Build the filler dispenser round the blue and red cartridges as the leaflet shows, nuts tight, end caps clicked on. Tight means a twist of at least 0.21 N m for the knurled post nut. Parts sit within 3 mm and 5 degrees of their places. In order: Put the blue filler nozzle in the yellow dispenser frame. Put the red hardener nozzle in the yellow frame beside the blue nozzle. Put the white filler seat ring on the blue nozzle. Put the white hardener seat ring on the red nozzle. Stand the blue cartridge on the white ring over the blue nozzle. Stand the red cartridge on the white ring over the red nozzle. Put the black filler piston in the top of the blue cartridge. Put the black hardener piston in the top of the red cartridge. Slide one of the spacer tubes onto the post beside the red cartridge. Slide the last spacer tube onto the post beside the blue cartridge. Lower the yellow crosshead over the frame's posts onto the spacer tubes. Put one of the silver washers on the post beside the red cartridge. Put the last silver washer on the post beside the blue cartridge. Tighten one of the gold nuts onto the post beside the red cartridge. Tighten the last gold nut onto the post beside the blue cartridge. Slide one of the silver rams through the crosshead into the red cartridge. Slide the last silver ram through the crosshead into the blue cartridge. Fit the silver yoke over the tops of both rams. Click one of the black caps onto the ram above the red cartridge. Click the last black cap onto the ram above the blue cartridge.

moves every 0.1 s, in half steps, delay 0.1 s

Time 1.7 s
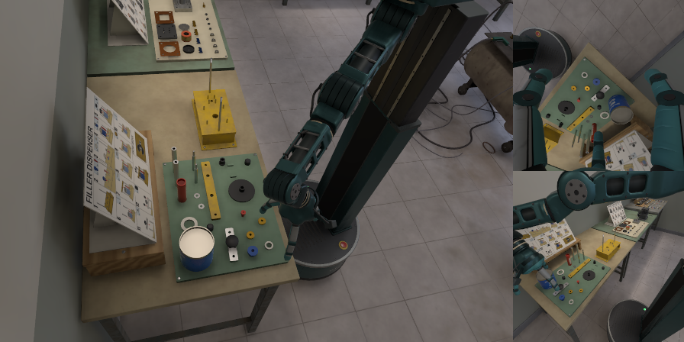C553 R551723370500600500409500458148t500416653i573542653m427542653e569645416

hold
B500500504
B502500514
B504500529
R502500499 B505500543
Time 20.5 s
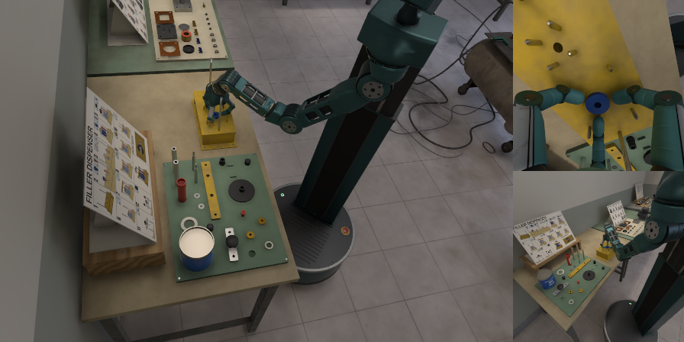C553 R496785529501600499568499426045t500469636i527515637m474515636e567743492

R500480500
R500470500
R500470500
R500478500
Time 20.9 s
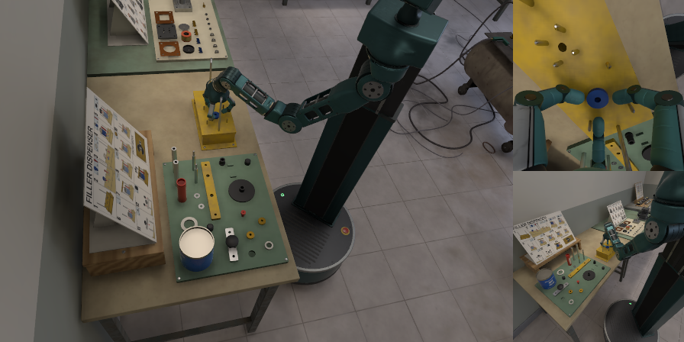C553 R496781529501600499568499426045t500469636i527515637m473515636e566743492

hold
R501498499
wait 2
R500500500
R496500499t500501500i497499500m502499500
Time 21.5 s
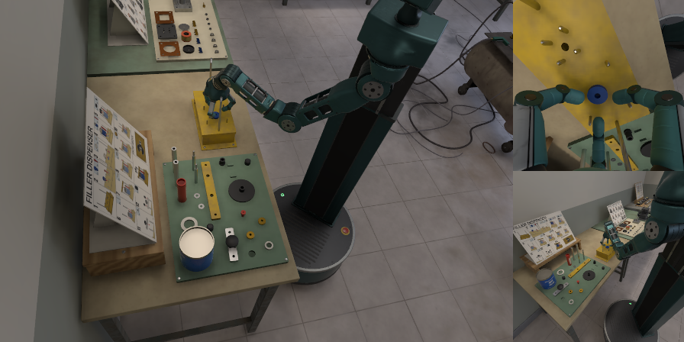C553 R496779528501600499568499426045t500469636i527515637m473515636e566742492

R479496493t500503500i495497500m504498500
R459492484t500503500m504498500
R437486466500498500500t500505500i495497500m504498500
R423482449t500505500m504498500
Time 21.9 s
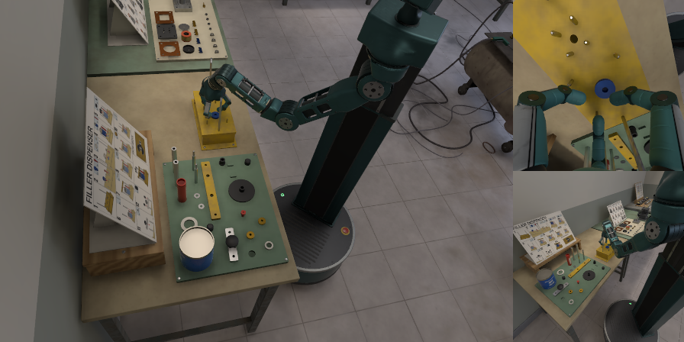C553 R491778526501600499568498426038t500472636i523513637m477513636e562740492

R423480429500496500500i498499500
R436480414t500500499i498499499m502499499
R458480402500496503500t500502498i495497497m504497497
R478478394t500499500i499500500m501500500
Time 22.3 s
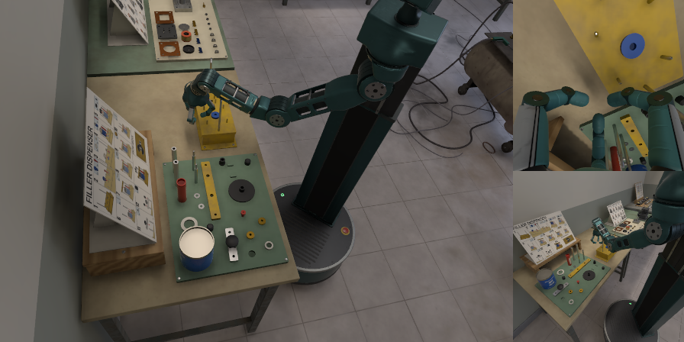C553 R476774511501600499569498428030t500475636i519511636m480512636e552731487

R496480390t500502500i498499499m503498499
R510480390t500501501i503502501m498501501
R524482393t500501501m498501501
R534484394i502501501
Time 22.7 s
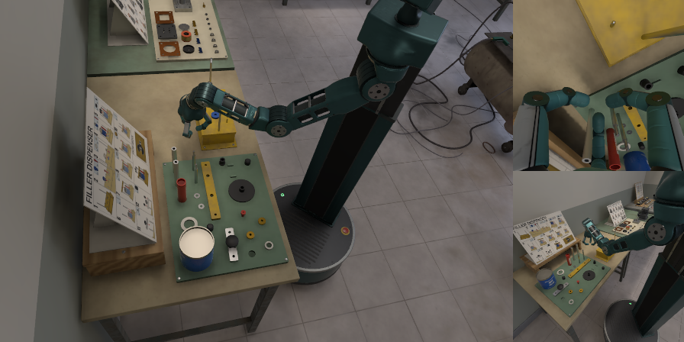C553 R476770489500600499570499428027t500477636i519511636m481511635e551732476

R543490397
R548496398501498499500
R554504400
R558510405
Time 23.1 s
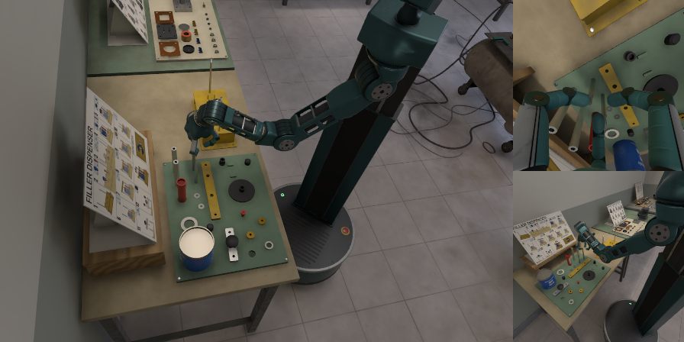C553 R485768468500600500570500429030t500477637i520512636m480512636e556737465

R562518409499498499500
R564526411
R566530413499496499500
R569530416500496500500
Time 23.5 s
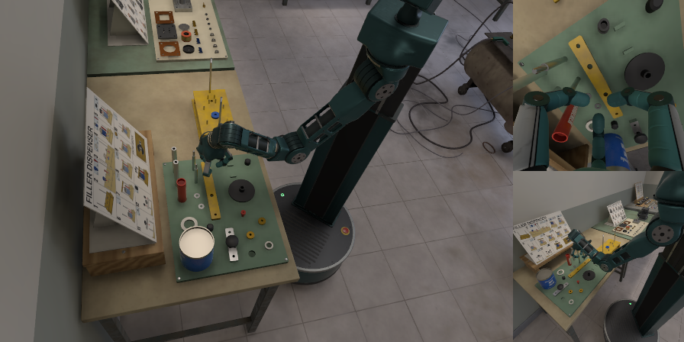C553 R498772449500600499571500430030t500477637i520511636m480512636e565743457

R573530421500494500500
R575530422500494500500
R578530425499492499500
R579528429500490497500
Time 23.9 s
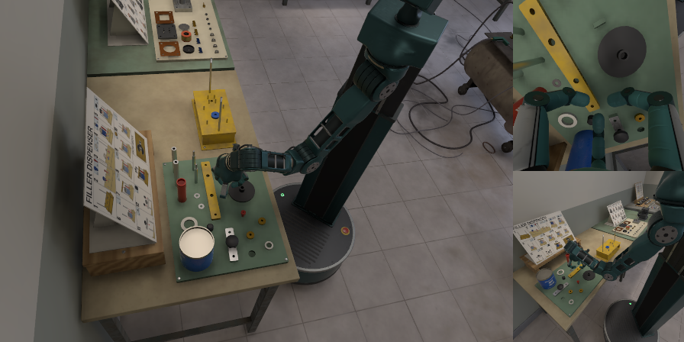C553 R513778432499600500574501433030t500477637i520511636m480512636e576748451

R570528440500490497500
R559530454500492500500
R537534472
R517536486499498499500
